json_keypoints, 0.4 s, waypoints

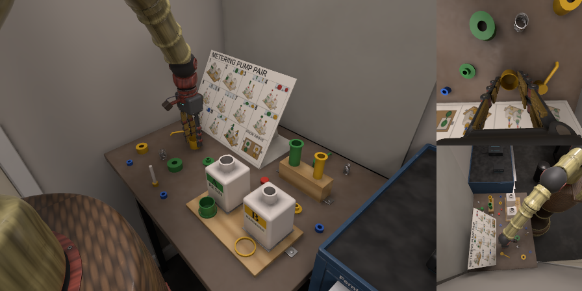R 488 556 36, 0 0 -100, -16 99 0, 41. Base. Camera 193 -232 610, 36 72 -59, 87 -49 -8
{"arm": {"points": [488.1, 556.2, 156.4, 493.1, 525.4, 36.5, 483.3, 586.0, 36.3]}, "base": [0.0, 0.0, 0.000]}

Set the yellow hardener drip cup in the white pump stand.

{"arm": {"points": [463.3, 534.3, 192.2, 468.2, 505.4, 72.3, 458.7, 562.3, 72.1]}, "base": [0.1, 0.0, 0.000]}
